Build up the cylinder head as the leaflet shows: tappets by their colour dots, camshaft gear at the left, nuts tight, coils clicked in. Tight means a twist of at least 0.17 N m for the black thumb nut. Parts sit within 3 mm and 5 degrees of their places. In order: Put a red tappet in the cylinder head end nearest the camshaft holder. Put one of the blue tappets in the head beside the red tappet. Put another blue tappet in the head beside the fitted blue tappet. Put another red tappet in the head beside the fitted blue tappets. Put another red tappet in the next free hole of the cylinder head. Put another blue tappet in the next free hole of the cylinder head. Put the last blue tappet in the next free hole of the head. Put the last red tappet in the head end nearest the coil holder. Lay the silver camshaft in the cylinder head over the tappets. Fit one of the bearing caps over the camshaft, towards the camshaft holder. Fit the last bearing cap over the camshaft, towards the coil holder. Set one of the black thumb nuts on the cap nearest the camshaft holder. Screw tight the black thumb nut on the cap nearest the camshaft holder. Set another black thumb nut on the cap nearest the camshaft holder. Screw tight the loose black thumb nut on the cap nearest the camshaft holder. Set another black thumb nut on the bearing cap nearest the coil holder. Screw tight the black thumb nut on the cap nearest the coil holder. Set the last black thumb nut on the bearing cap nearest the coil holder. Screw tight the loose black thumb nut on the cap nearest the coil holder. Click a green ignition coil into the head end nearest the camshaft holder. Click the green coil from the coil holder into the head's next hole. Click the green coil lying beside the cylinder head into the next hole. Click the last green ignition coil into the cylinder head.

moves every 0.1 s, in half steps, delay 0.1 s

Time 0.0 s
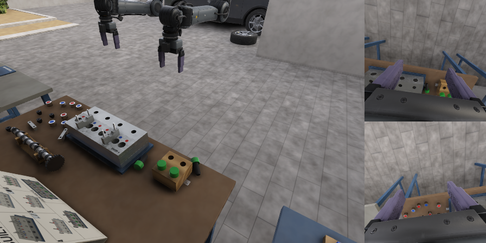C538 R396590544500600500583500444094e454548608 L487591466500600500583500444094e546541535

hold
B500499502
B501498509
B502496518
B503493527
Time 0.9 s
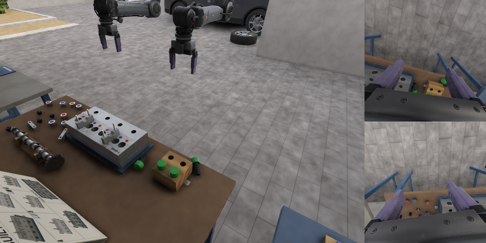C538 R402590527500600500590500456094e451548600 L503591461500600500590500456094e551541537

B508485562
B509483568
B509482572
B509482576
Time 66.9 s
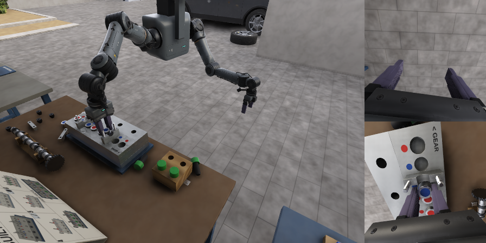C538 R419637407500600500444500417029e428549489 L621702546500600500568500574094e561652614

R501518498
R500518500
R499522502
R499524502
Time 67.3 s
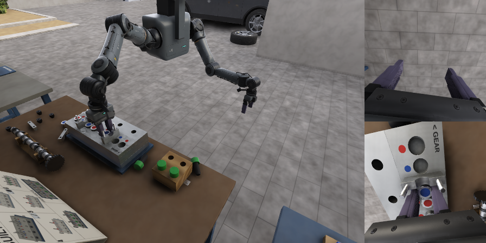C538 R419641406500600500444500417029e427551488 L621702546500600500568500574094e561652614

R499514502
hold
hold
R499502502500500500511
hold
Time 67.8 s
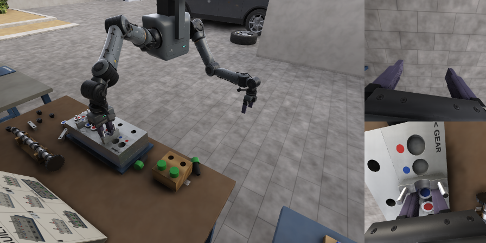C538 R419643407500600499444500417029e427552488 L621702546500600500568500574094e561652614

hold
hold
hold
hold
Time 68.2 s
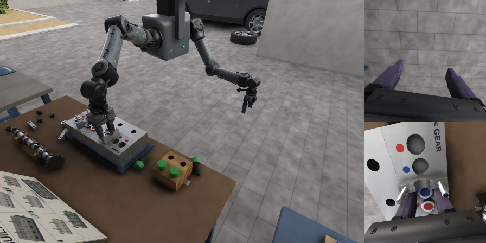C538 R418643407500600500444500417040e427552488 L621702546500600500568500574094e561652614

R501486498
R501462498
R500434500
R496412502
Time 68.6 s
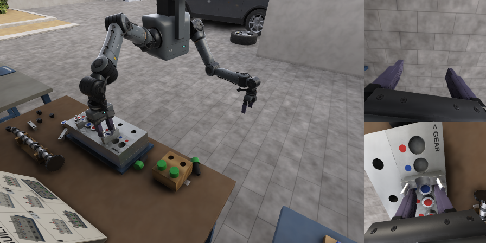C538 R419638407500600499444500417040e427551489 L621702546500600500568500574094e561652614

R477418513502500501507
R444448533
R418478551e449466534
R408494558
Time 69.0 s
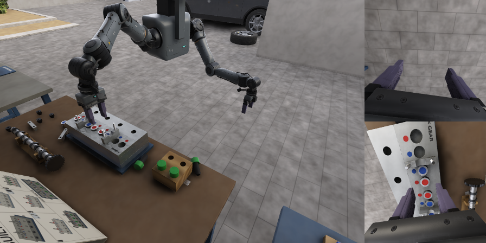C538 R410623412500600500444499417047e426542494 L621702546500600500568500574094e561652614

R408500558
R409502559
R409508559
R409518556
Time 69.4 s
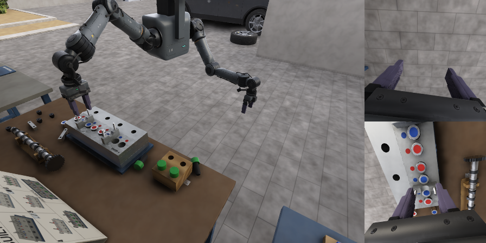C538 R390623424500600500444500417047e413536502 L621702546500600500568500574094e561652614

R413532554
R418546551500500500500
R422556549
R425560548
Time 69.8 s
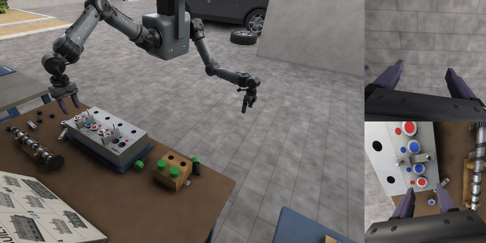C538 R371631436500600500444500417047e402536509 L621702546500600500568500574094e561652614

R425560548
R423562547
R426560544
R431558543
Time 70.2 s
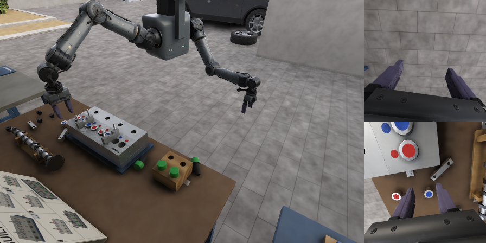C538 R354645447500600500444500417047e392541512 L621702546500600500568500574094e561652614

R447556533
R471550518
R487532507
R496514502
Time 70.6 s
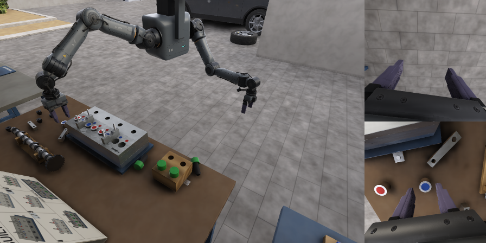C538 R344657453500600500444500417047e386549512 L621702546500600500568500574094e561652614

hold
hold
hold
R502512501
R503522500500502500500
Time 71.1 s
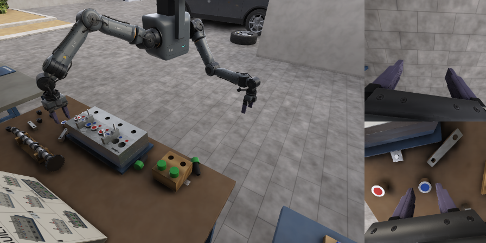C538 R344657453500600500444500417047e386550512 L621702546500600500568500574094e561652614

R503526500e492518497
R500520500e490518500
R498512499e494510501
hold
